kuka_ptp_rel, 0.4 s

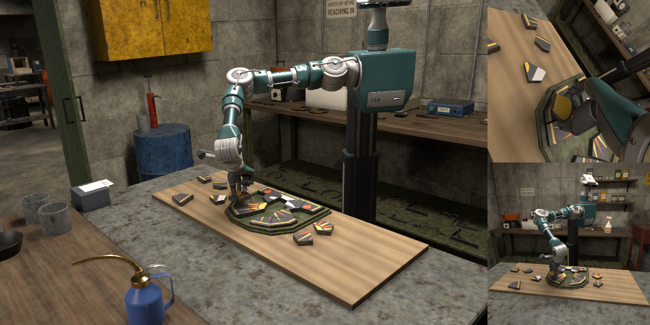R joints 49 89 -79 83 -78 96 13, 255 -543 87, 0 0 -100, -93 37 0, 48, tips 15 14 125, 24 75 126, 7 79 125, -10 43 56, -22 42 51. Torso joints 774. Base. Camera 1536 -539 636, -95 2 -32, 4 100 -6

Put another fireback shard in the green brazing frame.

PTP_REL {A1 -0.50, A2 -3.03, A3 1.80, A4 9.78, A5 4.32, A6 -3.72, A7 18.32}
GRIP(33.1)
